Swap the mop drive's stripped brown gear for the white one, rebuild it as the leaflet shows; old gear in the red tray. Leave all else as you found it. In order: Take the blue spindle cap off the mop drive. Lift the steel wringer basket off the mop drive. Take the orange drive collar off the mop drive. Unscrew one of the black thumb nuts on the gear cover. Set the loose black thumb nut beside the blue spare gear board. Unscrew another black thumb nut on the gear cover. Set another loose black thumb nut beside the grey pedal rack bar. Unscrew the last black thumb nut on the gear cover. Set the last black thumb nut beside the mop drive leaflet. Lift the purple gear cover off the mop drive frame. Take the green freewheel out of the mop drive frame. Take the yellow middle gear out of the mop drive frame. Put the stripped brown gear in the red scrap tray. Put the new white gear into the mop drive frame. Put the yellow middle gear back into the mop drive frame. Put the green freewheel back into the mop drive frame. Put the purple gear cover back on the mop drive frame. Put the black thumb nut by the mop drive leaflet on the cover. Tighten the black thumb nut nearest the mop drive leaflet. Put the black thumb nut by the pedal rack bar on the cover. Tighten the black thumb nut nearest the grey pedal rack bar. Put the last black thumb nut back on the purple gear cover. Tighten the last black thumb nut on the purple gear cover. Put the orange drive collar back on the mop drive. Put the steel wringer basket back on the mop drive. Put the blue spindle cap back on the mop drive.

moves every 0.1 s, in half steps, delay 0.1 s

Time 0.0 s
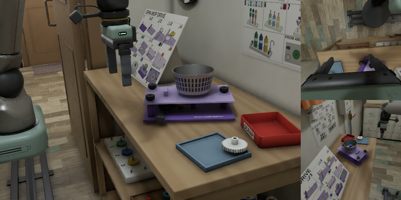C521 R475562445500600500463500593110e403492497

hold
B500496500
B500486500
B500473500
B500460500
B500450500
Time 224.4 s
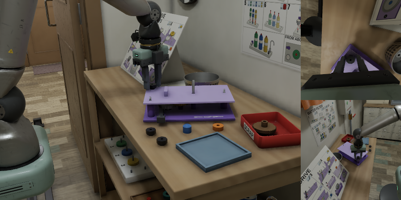C521 R494589507500600500563500578036e425491465

R502500498500388500500
R500500500500388500500
R500502500500388500500
R500500500500388500500
R500500500500388500500e513504481
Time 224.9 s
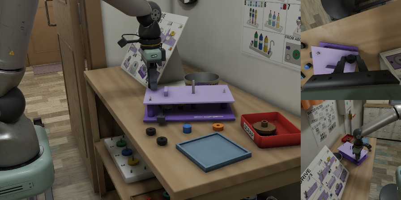C521 R494590507500600500472500596036e426491462

R500500500500388500500
R500500500500388500500
R500500500500388500500
R500500500500388500500e516508477
R500500500500388500500
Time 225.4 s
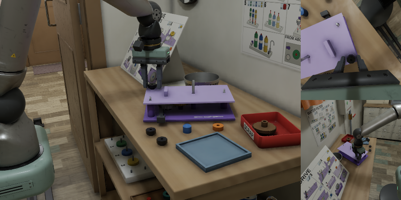C521 R494589507500600500402500521036e429492457

R500500500500390500500
R500500500500390500500
R500500500500388500500e522516465
R500500500500392500500
R500500500500412500500
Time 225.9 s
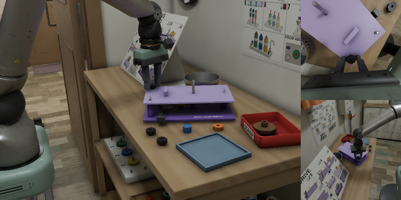C521 R494589507499600500435500424036e434495449

R500500500500436500500
R500500500500466500500
hold
hold
hold
R500500500500500500464
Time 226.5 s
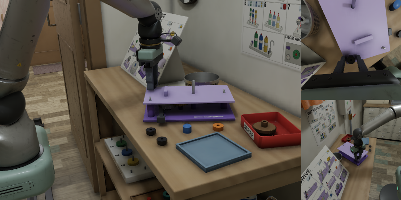C521 R494589507500600500469500405036e438498445

hold
hold
hold
R500500500500506500500
R500500500502526500500
R500502500500552500500
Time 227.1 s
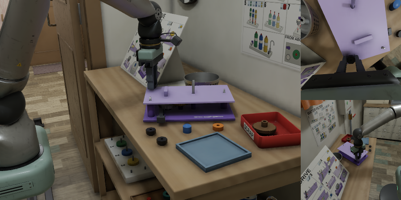C521 R494589507500600500468499405025e438498445

R500502500500582500500
R500502500500606500500e479484528
R500502502500616500500
R500502502500616500500
R500502502500616498500
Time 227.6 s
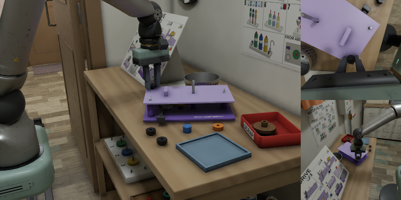C521 R494589507499600500409499458025e433494452

R500502502500618498500
R502502502500618500500
R502502502500616500500e491496516
R502502502500616500500
R502502502500616500500
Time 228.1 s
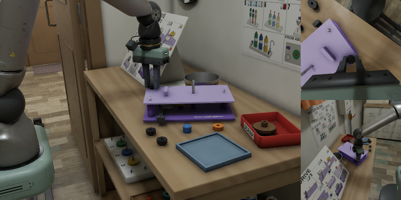C521 R494589507500600500430500571025e427491460

R502502502500618500500
R502500502500618500500
R504500501500616500500
R504500499500612500500
R504500499500594500500
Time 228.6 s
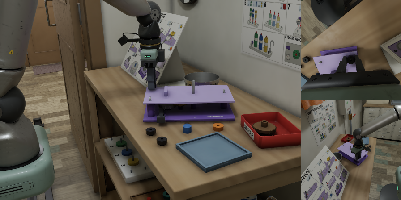C521 R494589507500600500533500594025e425491465

R504500499500568498500
R502500500500538498500
R502500500500516498500
hold
hold
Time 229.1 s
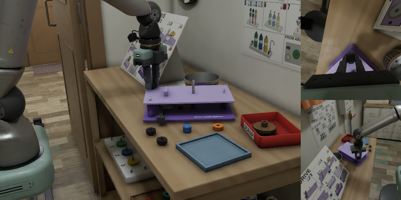C521 R494589507500600500568500573025e424490466

R502500500500502500513
hold
hold
hold
R500498500
R500480500
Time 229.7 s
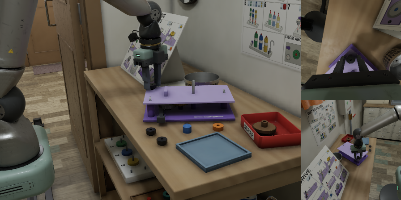C521 R494589507500600500569500572038e424490466

R500458498500498500500
R499450486500486500500
R500454469500468500500
R498472445500444500500
R496492425500424500500
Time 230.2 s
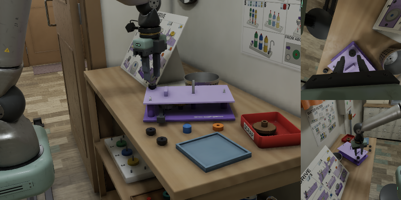C521 R494579504500600500560500580038e419489465

R496510415500412500500
R496520411500406500500
R495524409500404500500
R497526409498402500500
R497528409498402500500
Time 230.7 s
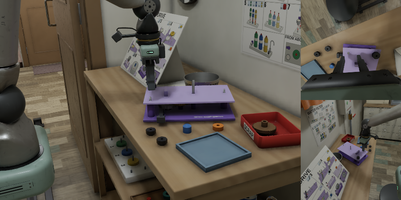C521 R493582481500600501482499598038e413487460

R496532411500406500500e502502475
R495544420500414500500
R497554431498426500500
R499552460498452500500
R499542482500480500500
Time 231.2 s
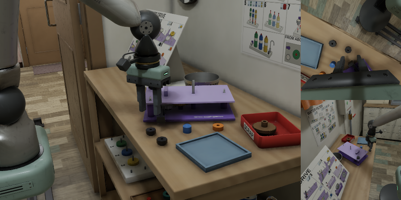C521 R492593458500600500415500552038e415488454

R499524494500494500500
hold
R500500500
hold
hold
hold
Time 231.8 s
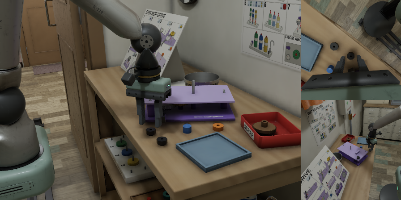C521 R492599456500600500410500544038e418489452

hold
R500518502500498500500
R500534502
R500532500500498500500
R500520500
R500510500
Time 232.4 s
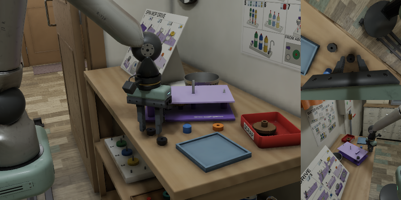C521 R492604456500600500410500543038e421490451

R500504500500500500462
hold
hold
hold
R500496500
R500474502500496500500
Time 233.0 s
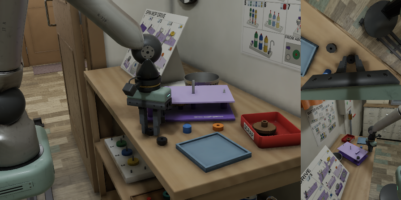C521 R492605456500600500410500543025e422490450

R501452506500486500500
R499438516500460500500
R500436531500432500500
R501448540500412500500
R502462544500400500500
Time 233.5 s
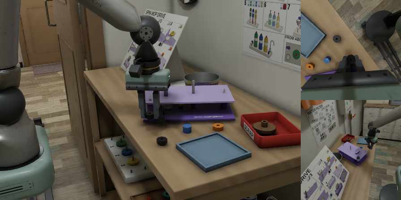C521 R492593460500600500401500514025e415488454

R500468545500396500500
R500470545500396500500
R501472547500396500500
R501474547500396500500
R500482545500400502500
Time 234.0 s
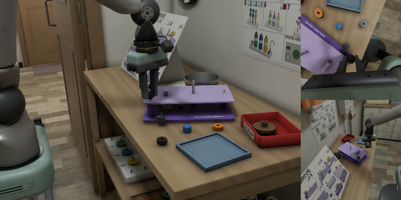C521 R492583472500600499433500425025e411487457

R501492538502410502500
R501508526502436500500e512502490
R501520516500464500500
R501518506500486500500
hold
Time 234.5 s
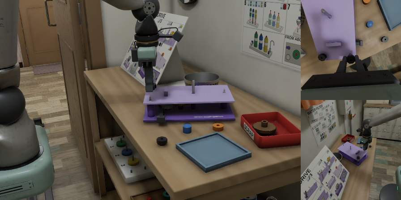C521 R492583481500600500497500400025e414487455

hold
R500500498500500500500
hold
R500500500
hold
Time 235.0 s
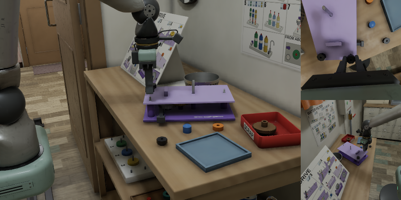C521 R492584481500600500499500400025e414487455

hold
R500502500
R500506500
R500510500
R500514500
R500516500
R500514500
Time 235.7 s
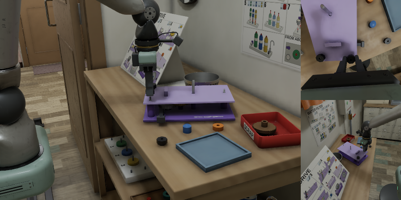C521 R492586481500600500499500400025e415488455

R500512500
R500512500500504500500
R500506500500524500500
R502504502500550500500
R502504500500580500500
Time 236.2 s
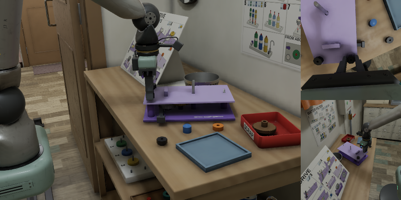C521 R492589481500600500486500401025e417488455

R502504500500604500500
R502504500500614500500
R502504500500616500500
R502504500500618500500
R502504500500618500500
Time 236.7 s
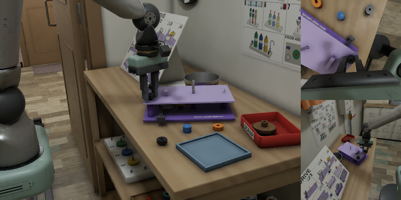C521 R492589481500600500409500458025e416488457

R500504500500616500500
R500504500500616500500
R500504500500618500500
R500504500500618500500
R500504500500616500500
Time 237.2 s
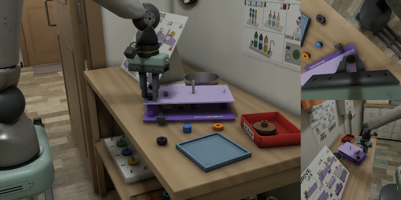C521 R492589481500600500415500553025e416488459

R500504500500616500500
R500504500500618500500
R500504500500618500500
R500504500500616500500
R500504500500616500500
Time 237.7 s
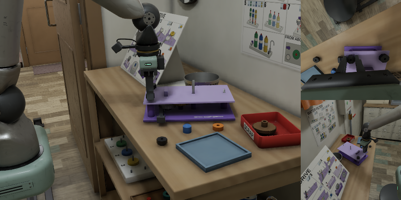C521 R492589481500600500520500598025e415487461

R500504500500618500500
R500504502500618500500
R500504502500616500500
R500504502500616500500e502502498
R500504502500616500500
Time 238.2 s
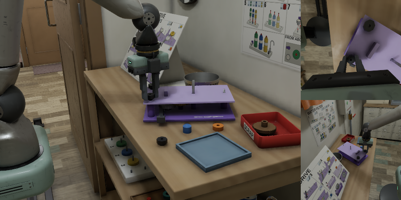C521 R492589481500600500593500537025e415487462

R500504502500616500500
R500504502500618500500
R500504502500612500500
R500504502500592500500
R502504502500568500500
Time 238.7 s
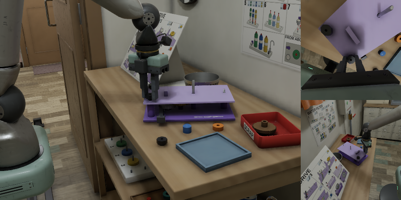C521 R492589481500600500570500429025e415488463

R502504502500536500500
hold
hold
R502504502500502500511
hold
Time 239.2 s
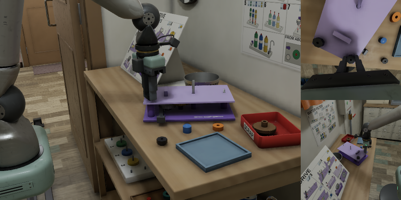C521 R492589481500600500552500415026e415488463

R500502500500500500500
hold
R500500500500494500500
R500500500500468500500
R500500500500436500500
